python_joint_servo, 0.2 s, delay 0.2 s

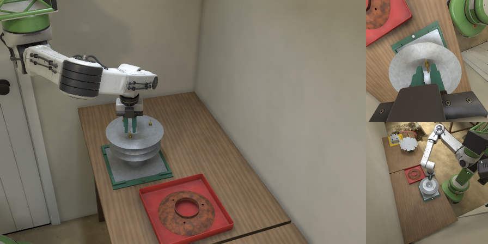R joints 95 105 -112 127 -91 64 -27, 577 -193 218, 0 0 -100, -84 55 0, 18. Torso joints 560. Base. Camera 5 -1141 1044, 54 61 -58, 78 -63 6
arm.servo_j([1.655, 1.826, -1.946, 2.221, -1.583, 1.123, -0.471])
arm.gripper.move(0.018)
torso.move(0.560)
base.move(0.000, 0.000, 0.000)

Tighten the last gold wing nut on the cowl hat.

arm.servo_j([1.657, 1.905, -1.753, 2.229, -1.402, 1.230, -0.478])
arm.gripper.move(0.058)
